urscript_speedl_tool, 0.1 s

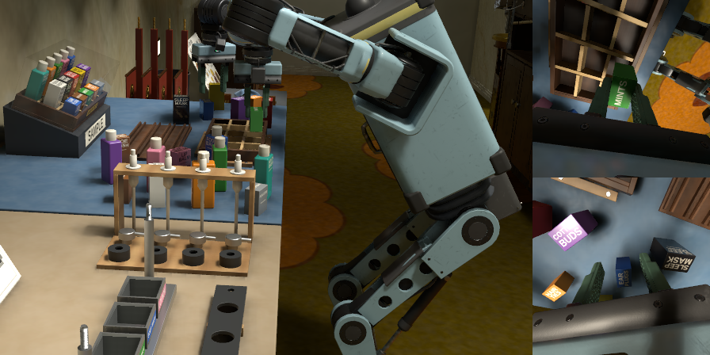R -129 425 2072, -1 100 1, -88 0 -48, 52. L -6 420 1780, 1 100 -1, 100 -1 6, 29. Base. Camera 525, 1 31 95, 100 -4 0

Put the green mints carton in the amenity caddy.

speedl(in_tool([-0.140, -0.010, 0.035, 0.00, 0.03, 0.41]), a=5) # right
rq_move(134) # right
speedl(in_tool([0.140, -0.003, 0.027, 0.01, 0.06, 0.20]), a=5) # left
rq_move(201) # left
set_base([0.000, 0.000, 0.00])
